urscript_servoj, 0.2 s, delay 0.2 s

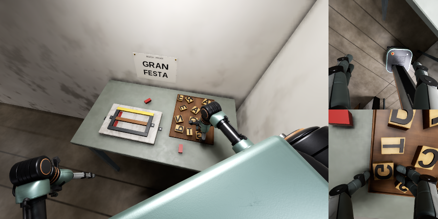R joints -8 26 96 26 -87 28, 377 -376 908, 0 0 -100, 91 -42 0, 58, tips 0 -38 146, 12 37 146, -12 37 146. L joints -8 12 118 13 -109 96, 362 280 1001, 0 0 -100, 0 -100 0, 126, tips 0 75 145, 12 -74 147, -12 -74 147. Torso joints 924. Base. Camera 119 -30 1676, 53 -24 -81, -41 -91 0
servoj([-0.1365, 0.4514, 1.6731, 0.4508, -1.5207, 0.4816]) # right
rq_move(138) # right
set_thumb([0.000, -0.038, 0.146]) # right
set_index([0.012, 0.037, 0.146]) # right
set_middle([-0.012, 0.037, 0.146]) # right
servoj([-0.1432, 0.2142, 2.0616, 0.2232, -1.9079, 1.6761]) # left
rq_move(0) # left
set_thumb([0.000, 0.075, 0.145]) # left
set_index([0.012, -0.074, 0.147]) # left
set_middle([-0.012, -0.074, 0.147]) # left
set_torso([0.924])
set_base([0.000, 0.000, 0.0000])

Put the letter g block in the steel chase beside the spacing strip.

servoj([-0.1318, 0.4263, 1.6235, 0.4261, -1.4801, 0.4587]) # right
set_index([0.012, 0.036, 0.146]) # right
set_middle([-0.012, 0.036, 0.146]) # right
set_base([0.000, 0.000, -0.0002])
